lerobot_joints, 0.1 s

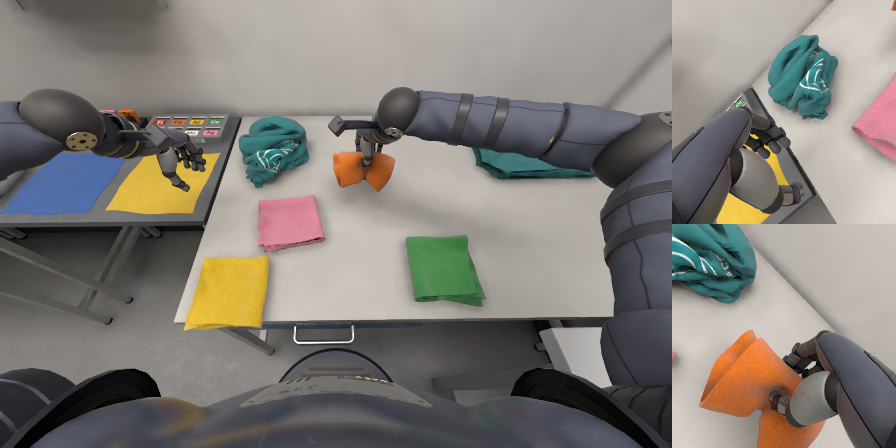R joints 90 32 -95 99 55 -66 66, 600 -71 947, 0 0 -100, 98 18 0, 19, tips 17 35 123, 20 68 125, 4 69 125, -12 65 122, -28 66 109. L joints 116 75 -117 120 71 -56 42, 505 310 992, 0 0 -100, -99 16 0, 44, tips 15 -17 124, 21 -76 125, 4 -76 125, -13 -76 122, -28 -79 109. Torso joints 674. Base. Head 0 56. Camera 122 0 1373, 56 0 -83, 0 -100 0
{"right_j1.pos": 89.8, "right_j2.pos": 31.8, "right_j3.pos": -95.4, "right_j4.pos": 99.0, "right_j5.pos": 55.4, "right_j6.pos": -66.3, "right_j7.pos": 65.8, "right_grip.pos": 19, "right_thumb_x.pos": 17.0, "right_thumb_y.pos": 34.7, "right_thumb_z.pos": 122.7, "right_index_x.pos": 20.2, "right_index_y.pos": 68.1, "right_index_z.pos": 125.0, "right_middle_x.pos": 3.9, "right_middle_y.pos": 68.5, "right_middle_z.pos": 124.5, "right_ring_x.pos": -12.2, "right_ring_y.pos": 65.2, "right_ring_z.pos": 121.9, "right_little_x.pos": -27.7, "right_little_y.pos": 66.3, "right_little_z.pos": 109.3, "left_j1.pos": 116.2, "left_j2.pos": 75.1, "left_j3.pos": -117.0, "left_j4.pos": 120.1, "left_j5.pos": 71.2, "left_j6.pos": -55.7, "left_j7.pos": 42.1, "left_grip.pos": 46, "left_thumb_x.pos": 14.7, "left_thumb_y.pos": -17.0, "left_thumb_z.pos": 124.1, "left_index_x.pos": 21.1, "left_index_y.pos": -75.7, "left_index_z.pos": 125.4, "left_middle_x.pos": 4.1, "left_middle_y.pos": -76.0, "left_middle_z.pos": 125.4, "left_ring_x.pos": -12.7, "left_ring_y.pos": -76.5, "left_ring_z.pos": 121.5, "left_little_x.pos": -27.6, "left_little_y.pos": -78.9, "left_little_z.pos": 108.7, "t1.pos": 673.9, "forward.pos": 0.0, "left.pos": 0.0, "turn_left.pos": 0.0, "pan.pos": -0.1, "tilt.pos": 55.9}

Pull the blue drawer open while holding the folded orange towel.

{"right_j1.pos": 92.2, "right_j2.pos": 37.6, "right_j3.pos": -93.5, "right_j4.pos": 101.7, "right_j5.pos": 61.1, "right_j6.pos": -65.3, "right_j7.pos": 57.5, "right_grip.pos": 4, "right_thumb_x.pos": 17.0, "right_thumb_y.pos": 48.4, "right_thumb_z.pos": 117.7, "right_index_x.pos": 20.5, "right_index_y.pos": 58.2, "right_index_z.pos": 122.6, "right_middle_x.pos": 4.2, "right_middle_y.pos": 65.5, "right_middle_z.pos": 123.5, "right_ring_x.pos": -12.1, "right_ring_y.pos": 64.1, "right_ring_z.pos": 121.7, "right_little_x.pos": -27.6, "right_little_y.pos": 66.9, "right_little_z.pos": 109.2, "left_j1.pos": 116.2, "left_j2.pos": 75.1, "left_j3.pos": -117.0, "left_j4.pos": 120.1, "left_j5.pos": 71.1, "left_j6.pos": -55.7, "left_j7.pos": 42.1, "left_grip.pos": 46, "left_thumb_x.pos": 14.6, "left_thumb_y.pos": -17.2, "left_thumb_z.pos": 124.1, "left_index_x.pos": 21.0, "left_index_y.pos": -75.4, "left_index_z.pos": 125.2, "left_middle_x.pos": 4.1, "left_middle_y.pos": -75.4, "left_middle_z.pos": 125.4, "left_ring_x.pos": -12.6, "left_ring_y.pos": -75.9, "left_ring_z.pos": 121.4, "left_little_x.pos": -27.6, "left_little_y.pos": -79.0, "left_little_z.pos": 108.7, "t1.pos": 673.8, "forward.pos": 0.0, "left.pos": 0.0, "turn_left.pos": 0.0, "pan.pos": -0.1, "tilt.pos": 55.9}
